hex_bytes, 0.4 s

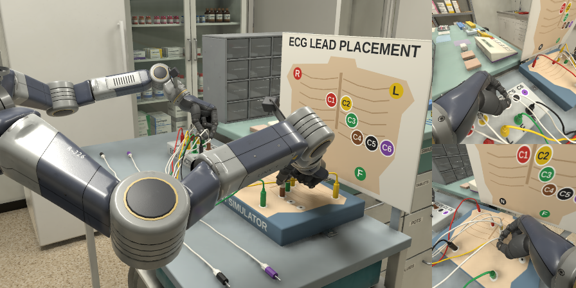R 145 344 793, -38 81 44, 76 -1 65, 0, tips 19 39 123, 21 54 125, 6 45 63, -10 42 56, -22 41 51. L -26 341 1124, 16 81 -56, -97 2 -26, 0, tips 18 -39 123, 18 -54 124, 7 -45 63, -10 -43 56, -22 -41 51. Base. Camera 422, 0 31 95, 100 1 0

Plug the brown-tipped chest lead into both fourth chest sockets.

860809782800800800F247E46CC8667D292D8728007EE8788057E78627F77F98428687EC761800800800F387E391885A7CE6DF8608008158608038268807FC81D840800800800
